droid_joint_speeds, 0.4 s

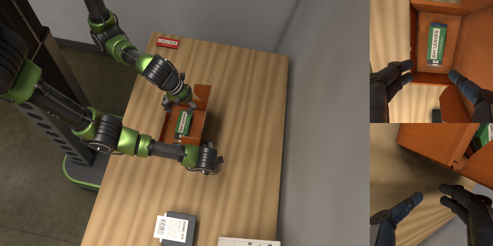R joints -4 21 59 9 -65 -114, 601 -72 48, -8 71 -70, -49 59 64, 26, tips 0 -22 145, 12 21 146, -12 21 147. L joints -37 2 116 -23 -84 -148, 450 -1 207, 1 0 -100, 100 0 1, 56, tips 0 36 145, 12 -36 147, -12 -36 147. Torso joints 719. Base. Camera 561 -511 1200, -7 42 -91, 98 22 2

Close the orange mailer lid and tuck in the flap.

[0.00, 0.00, 0.01, 0.00, 0.00, 0.00, 0.79, 0.000, 0.000, 0.000, 0.000, 0.000, 0.000, 0.000, 0.000, 0.000, 0.07, 0.46, 0.18, 0.02, -0.57, -0.29, 0.76, 0.000, 0.002, 0.002, 0.000, 0.004, 0.002, 0.000, 0.004, 0.002, 0.000, 0.000, 0.000, 0.000]
